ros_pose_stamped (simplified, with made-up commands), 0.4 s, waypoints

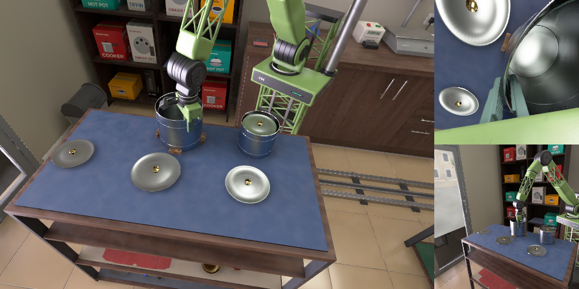R 757 -49 1025, 0 0 -100, -40 -92 0, 14. Base. Camera 1206 391 1610, -57 -39 -72, -62 78 6
pose: {position: {x: 0.7572, y: -0.0490, z: 1.0250}, orientation: {x: 0.979, y: -0.202, z: -0.001, w: 0.002}}
gripper: {position: 0.0143}
base: {forward: 0.0000, left: 0.0000, turn_left: 0.000}

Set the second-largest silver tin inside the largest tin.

pose: {position: {x: 0.7572, y: -0.0491, z: 1.0384}, orientation: {x: 0.979, y: -0.203, z: 0.000, w: 0.002}}
base: {forward: 0.0000, left: -0.0001, turn_left: -0.001}
